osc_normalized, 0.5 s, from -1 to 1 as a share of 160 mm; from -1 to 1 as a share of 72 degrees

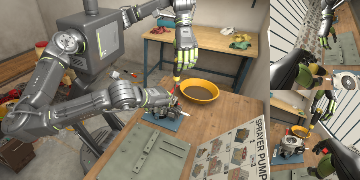R 435 -185 1043, -1 34 -94, 52 81 29, 46, tips 15 16 124, 24 78 125, 7 77 125, -10 41 66, -21 39 60. L 455 -30 1148, 0 1 -100, -51 86 1, 46, tips 15 -16 124, 21 -78 125, 4 -77 126, -12 -77 122, -28 -79 109. Base. Camera 605 -639 1476, -40 70 -60, 87 48 -2

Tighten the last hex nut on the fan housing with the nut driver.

[-0.001, -0.003, 0.000, 0.000, 0.000, 0.000, 0.04, 0.000, 0.000, 0.000, 0.000, 0.000, 0.000, 0.000, 0.000, 0.000, 0.000, 0.000, 0.000, 0.000, 0.000, 0.000, 0.009, 0.001, 0.001, 0.005, -0.003, 0.705, 0.04, 0.000, 0.000, 0.000, 0.000, 0.000, 0.000, 0.000, 0.000, 0.000, 0.000, 0.000, 0.000, 0.000, 0.000, 0.000, 0.000, 0.000, 0.000]
